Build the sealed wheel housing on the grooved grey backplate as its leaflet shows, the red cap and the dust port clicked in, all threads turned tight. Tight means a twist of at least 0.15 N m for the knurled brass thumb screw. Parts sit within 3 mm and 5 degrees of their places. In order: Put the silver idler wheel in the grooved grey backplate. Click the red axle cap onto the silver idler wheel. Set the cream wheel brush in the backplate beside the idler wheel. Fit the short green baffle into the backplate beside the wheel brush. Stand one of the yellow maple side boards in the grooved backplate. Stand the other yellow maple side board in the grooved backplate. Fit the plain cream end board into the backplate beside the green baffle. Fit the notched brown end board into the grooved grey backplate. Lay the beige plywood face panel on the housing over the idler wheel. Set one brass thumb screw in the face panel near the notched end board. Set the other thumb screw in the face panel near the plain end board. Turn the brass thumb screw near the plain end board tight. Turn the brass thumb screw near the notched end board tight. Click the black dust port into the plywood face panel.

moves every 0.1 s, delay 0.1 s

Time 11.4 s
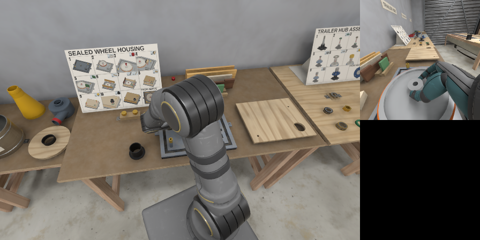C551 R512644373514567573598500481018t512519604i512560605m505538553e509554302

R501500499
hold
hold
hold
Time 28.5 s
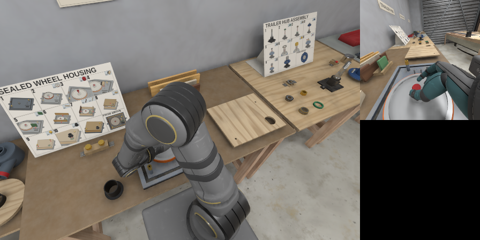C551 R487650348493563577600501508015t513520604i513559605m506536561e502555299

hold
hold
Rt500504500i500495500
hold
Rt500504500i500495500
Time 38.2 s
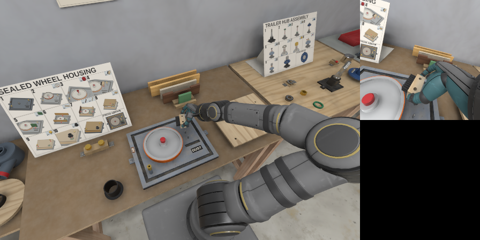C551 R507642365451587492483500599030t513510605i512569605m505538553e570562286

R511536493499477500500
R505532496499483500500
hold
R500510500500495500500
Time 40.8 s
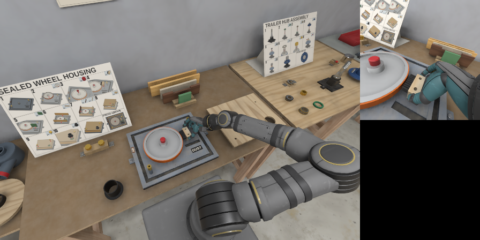C551 R511660362452585478458500591031t512510604i513570605m505538553e588589291

Rt500499500i499501500
R500499501t500499500i500502500
Rt500498500i500502500
Rt500493500i500506500m500499503
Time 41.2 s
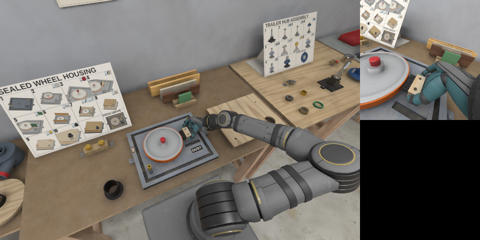C551 R511660362452585478458500591034t512508604i512572605m505538553e587589291

Rt501494500i501504500m500499506
Rt501496500m500499506
R500498500m500500505
R502489502m500500504
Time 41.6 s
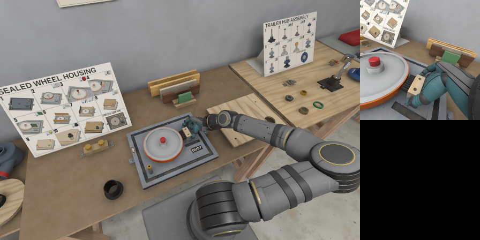C551 R511660363452585478458500591041t512502605i513576605m505536559e588589291

R504478503500499499500
R501466506502499496500
R493461508503499492500
R477466510505500488500
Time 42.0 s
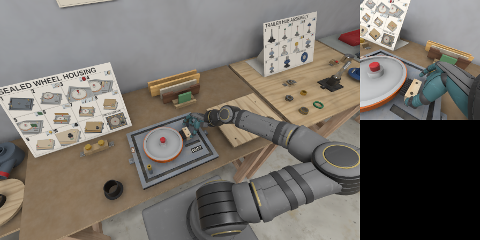C551 R512653364454586478458500591042t513502604i513577605m505536562e587587290

R464476511506500486500t500501500
R467487508506500489500
R478494505504500493500
hold
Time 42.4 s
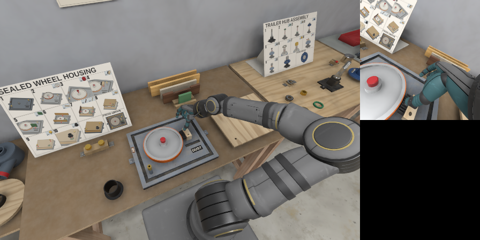C551 R504646366466593483458501591041t513502604i513577605m505536562e577572294

hold
hold
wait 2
B500494500
B500483500
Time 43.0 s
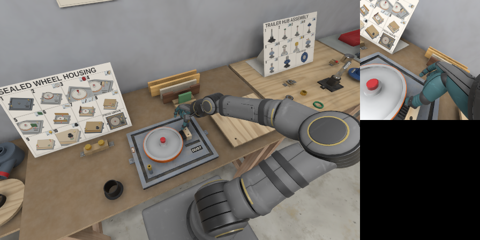C551 R503645367467593485458500591041t513502604i513577605m505536562e574569295

B500470500
B500458499
B500448499
B500439500
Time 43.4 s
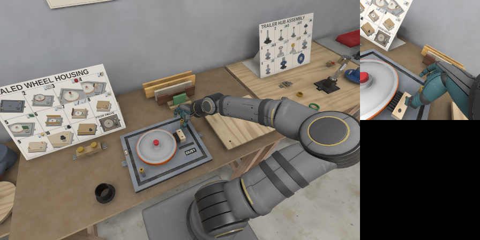C551 R503645367468593485458500591041t513503604i513577605m505536562e575569295

B500433500
B500430500
B500429499
B500431500
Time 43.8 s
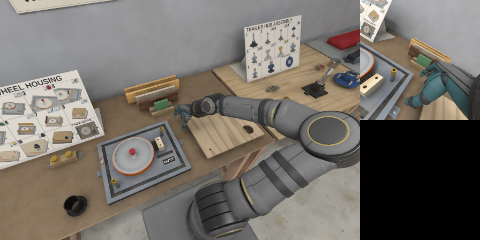C551 R503645367467593485458500591041t513503604i513577605m505536562e574569295

B500434500
B500441500
B500450500
B501461500
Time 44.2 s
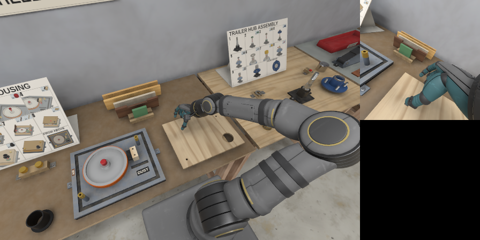C551 R502645367467593485458500591041t513503604i513577605m505536562e574569295

B501472500
B500485500
hold
hold
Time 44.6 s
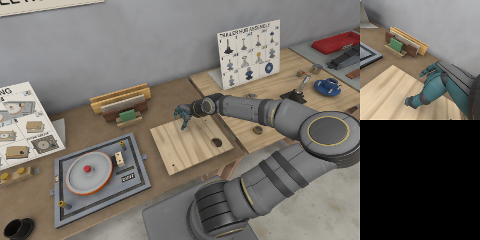C551 R502646367467593484458500591041t513503604i513577605m505536562e573569295

hold
hold
hold
Re504505500
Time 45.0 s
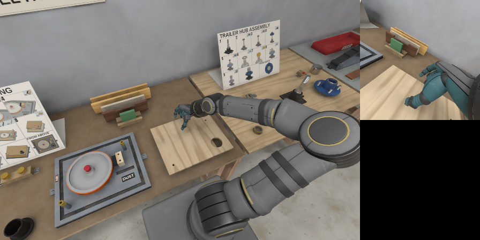C551 R503645367467593485458500591041t513503604i513577605m505536562e574569295

Re511513501
Re518523502
Re523532502
Re525539503
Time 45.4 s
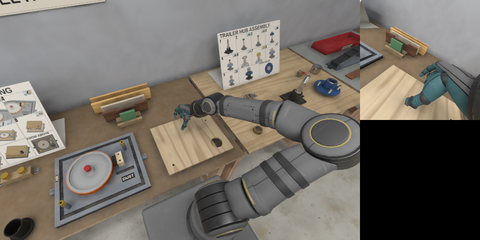C551 R503645367467593484458500591041t513503604i513577605m505536562e576572295

Re525545503
Re523551504
Re520554505
Re514543504
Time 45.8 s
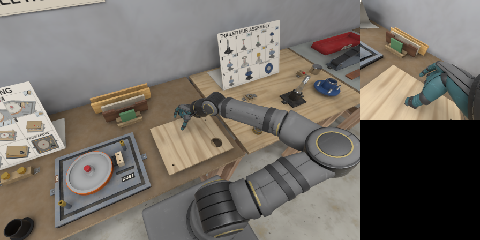C551 R503645367467593484458500591041t513503604i513577605m505536562e584584296

hold
hold
hold
hold
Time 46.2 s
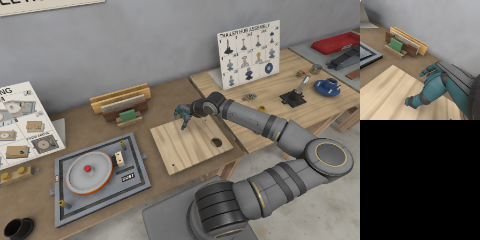C551 R503646367467593485458500591041t513503604i513577605m505536562e588595297

hold
Rt500499500i500501500m500500502
Rt500496500i501504500m499502513
Rt500491500i503509500m498512531
Rt500489499i504511499m498538538
Rt500491499i504507499m499550528
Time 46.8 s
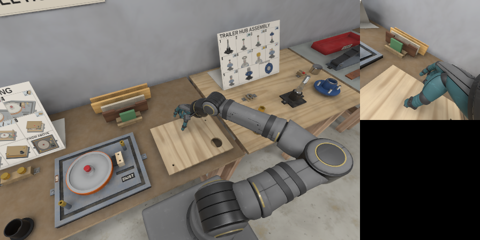C551 R503646367467593485458500591049t513498605i514582606m504538578e588595297

Ri502503499m500536511
Rm501521501
Rm500508499
hold
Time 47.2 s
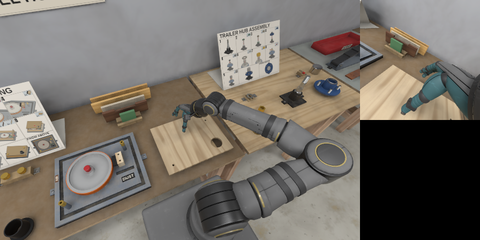C551 R503646367467593485458500591081t513490603i518587605m503586606e588595297

hold
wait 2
R487495504501500498500t500508501i500498500m500497500
R473491509502500496500t500513501i500492500m500492500
R455488514503500494500t500515501i500490500m500488500e472472539
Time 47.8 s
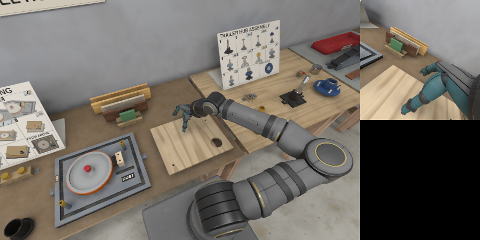C551 R502645367468593485458500591081t513491604i517586605m503589605e587595298

R444489518504500492500t500513500i500492499m500488500e460471549
R437490520504500491500t500513500i500491499m500488500e451472553
R433492521505500491500t500514500i500489500m500488500e444475552
R432493521505500491500t500507500i500488500m500488500e438479549
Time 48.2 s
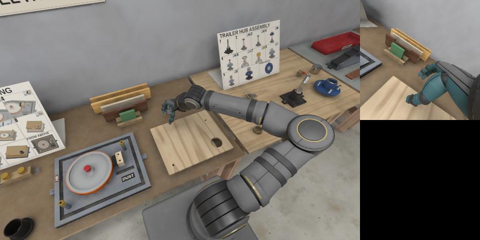C551 R488642372475596487458501591052t513509604i517573605m503574605e577586311

R432495521505500491500t500504500i500489500m500488500e434485544
R431497521505500491500t500503500i500495500m500495500e431491540
R432500521505501491500i500496500m500496500e428497535
R433504520506501490500t500503500e426503530
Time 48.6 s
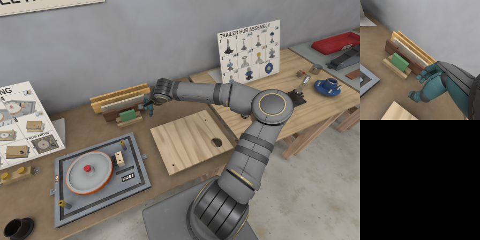C551 R467640378485598492458501591031t513517604i517560605m503561605e557581326

R437509519506501490500t500503499i500496499m500497499
R448515516505500490500t500501500i501500500m500499500
R462520511504500492500
R478517507i500501500
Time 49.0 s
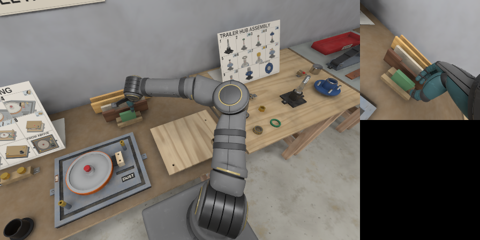C551 R447642384495600497459500591025t513520604i518557605m503558605e535582334

R490511503502500497500
hold
hold
hold
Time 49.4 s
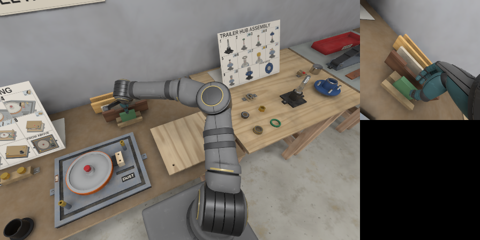C551 R442647386500600500458500591026t513519604i518558605m503559605e527585336

hold
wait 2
R501508501
R501517501
R501523500
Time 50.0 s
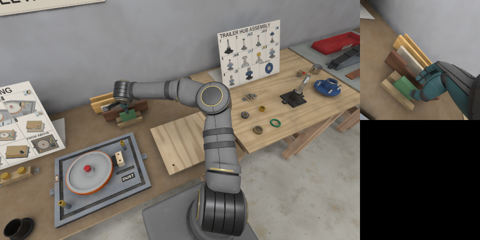C551 R442648386500600500459500591026t513519604i518558605m503559605e527585336

R500523500
R500516500
hold
hold
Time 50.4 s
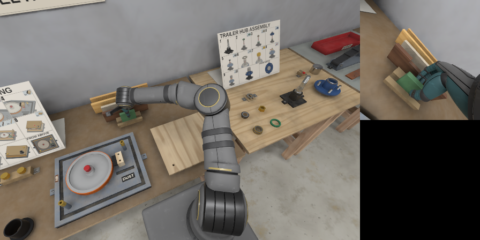C551 R442654386500600500459500591026t513519604i518558605m503559605e527587336

hold
hold
hold
Rt500503500i500499500m500497500
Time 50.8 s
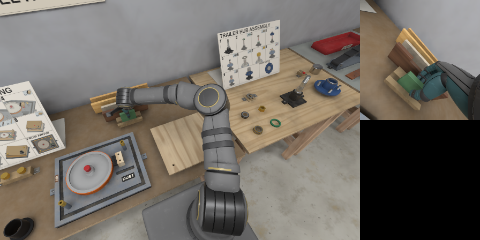C551 R442655386500600500458500591026t513519604i518558605m503558605e526587337

Rt500505500i500496500m500495500
Rt500505500m500495500
Rt500505500i500496500m500495500
Rt500504500i500496500m500495500
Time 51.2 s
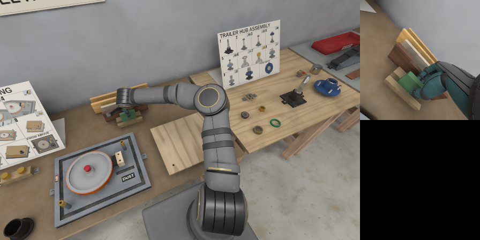C551 R442655386500600500458500591017t513524604i518555605m503554605e526587337

Rt500504500i500496500m500495500
Rt500504500i500496500m500495500
Rt500501500i500496500m500499500
Rt500500499i500496500
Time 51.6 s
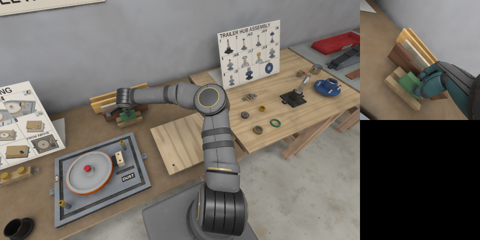C551 R442655386500600500458500591010t513527605i518550605m503549606e526587337

Rt500502499i501500500m500498499
Rt501509498i500497499m500496499
Rt501515496i499494498m500494498
R501498500t502518494i499491496m500493497
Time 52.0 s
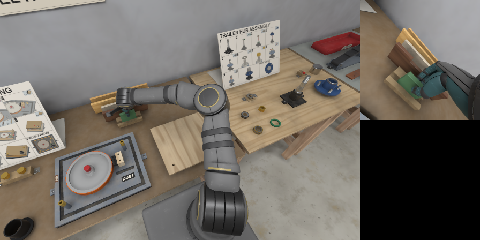C551 R442655386500600500458500591008t513528604i518549605m503549606e526587337

R501488500i499490496e503499500
R501476500t501516494m501492496
R501464498
R502456495
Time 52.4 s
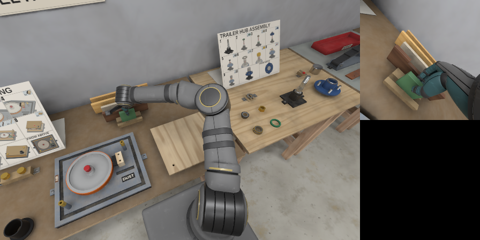C551 R442651386500600500458500591007t513529604i517549605m503548606e527587336

R504451482
R507449467e517471484
R511458450e523469480
R514471437e525470478
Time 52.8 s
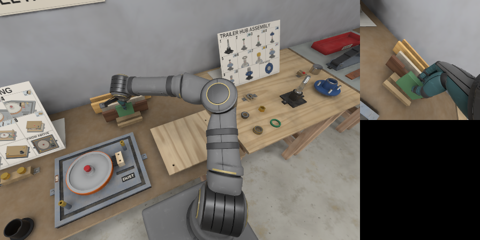C551 R443636380500600500459500591007t513529604i517549605m503548606e530580333

R516487429e524471477
R517498425e522474477
R518506424e519478478
R518511424e515481480
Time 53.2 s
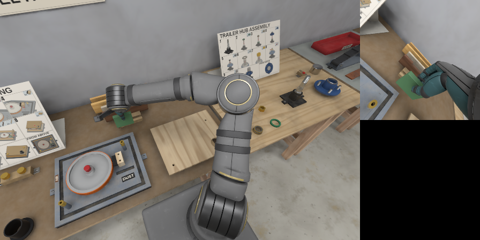C551 R448631359500600501458499591007t513529604i517549605m503548606e537571326

R517514424e510484483
R517515424e505486485
R515517425e499487488
R512518429
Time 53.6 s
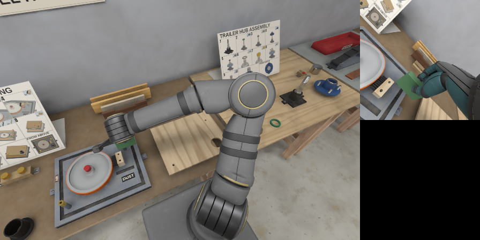C551 R453635336500600501458499591007t513529604i517549605m503548606e541565321

R500524449
R488529472
R483534492
R485535502
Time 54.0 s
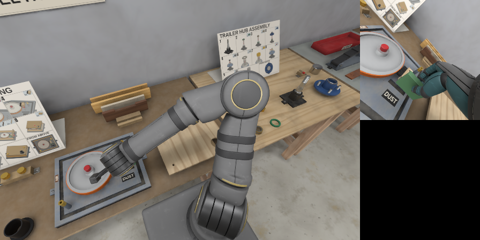C551 R453643320500600500459500591007t513529604i517549605m503548606e535561318

R492526504
R497515503
hold
hold
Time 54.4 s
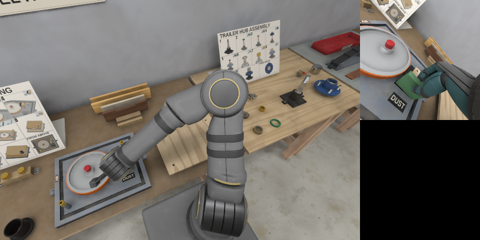C551 R450651321500600500459500591007t513529604i517549605m503548606e527562319

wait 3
R500503501500497501500
R500507502500495501500
R500510502500494500500e500506507
R500510501500496500500
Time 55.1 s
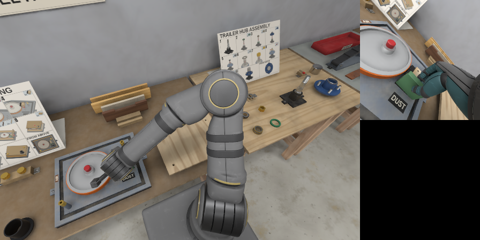C551 R450652321500600500457500590007t513529604i517549605m503548606e527562319

R500508500
hold
hold
hold
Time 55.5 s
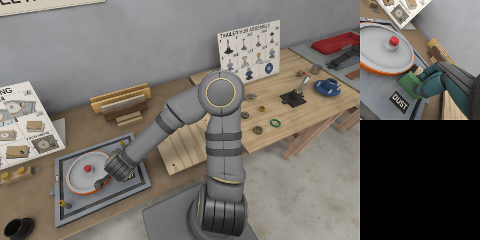C551 R450655321500600500454500589007t513529604i517549605m503548606e526564321

hold
R501500501t500508498i500495499m500496499
R501499501t500499500i500499500m500499500
Ri500501500m500501500
Rt500499500i500502500m500502500
Rt500499500i500502500m500503500
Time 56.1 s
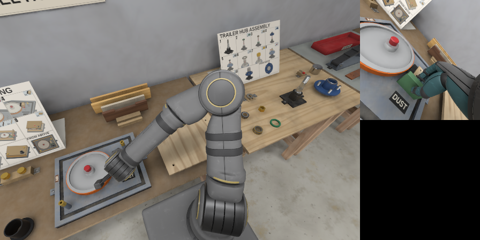C551 R450654321500600500454500589010t513527605i517550605m503549606e526563321

Rt500498500i500503500m500503500
Rt500493500i500507500m500508500
hold
Rm500505499
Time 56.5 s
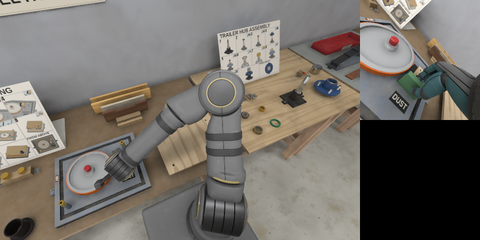C551 R450655321500600500454500589020t513523605i517555605m503556606e526563321

R500497500
R500486500
R500471501501500500500i501501500
R500454502502500501500e525490487
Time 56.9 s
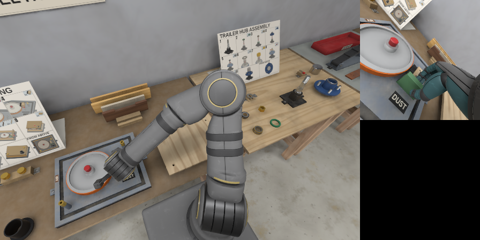C551 R450653321500600500454500589026t513520605i517558605m503559605e527563321

R500441504503501501500e530492488
R499434510503501502500
R497432518503501502500
R494438531504501502500
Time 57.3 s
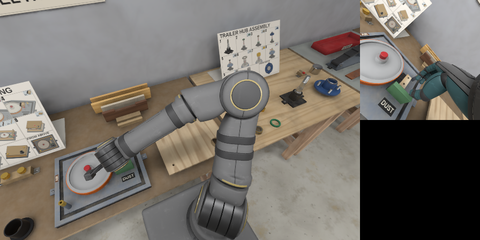C551 R450635323498600503454497589026t513520605i518559605m503559605e535560317

R490448543504501502500
R487464555504501502500
R486479564504501502500e495506509
R485495568504501502500e489510514
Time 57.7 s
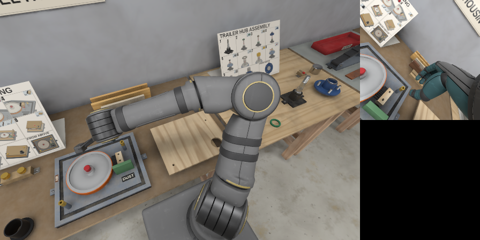C551 R446620336496600507455492589026t513520605i518559605m503559605e540561317

R485506570504501502500e486513518
R484514570504501502500e482517520
R484518570504501502500e481520522
R484520570504501502500e479524523
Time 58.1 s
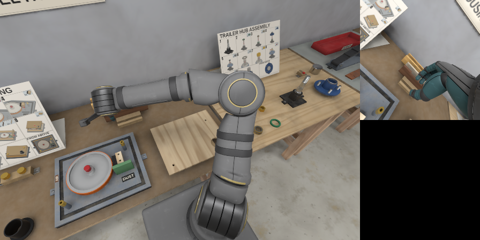C551 R441621357495599510456489589026t513520605i518559605m503559605e536564321

R485520570504501502500e478527524
R485521570504501502500e477529523
R485521569e475532522
R484522569504500501500e472535521
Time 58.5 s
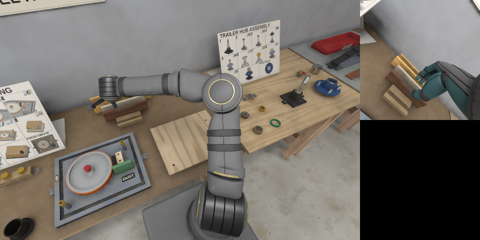C551 R436626378493599514458485589026t513520605i518559605m503559605e529572328

R484522569504500501500e469538519
R484523568504500502500e465540516
R484525568504501502500e461543511
R484528566504501502500e455547506
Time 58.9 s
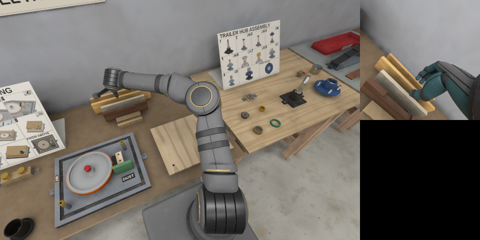C551 R431633400492598517458482589026t513520605i518559605m503559605e520583334

R485531562504501502500e449552501
R488533550504501502500
R492533536504501501500
R496524520
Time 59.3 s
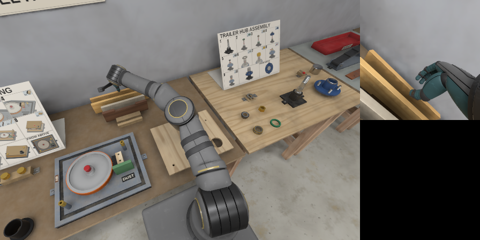C551 R427642418490598520459478589026t513520605i518559605m503559605e506598336

R498514510
hold
hold
hold
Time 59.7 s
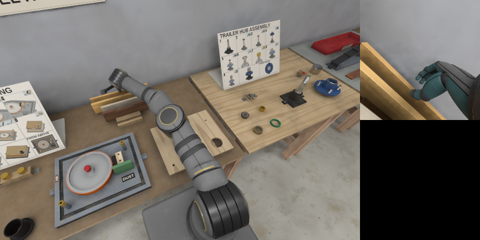C551 R426647422490597522460476588026t513520605i518559605m503559605e499605334

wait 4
R501499499
hold
hold
hold
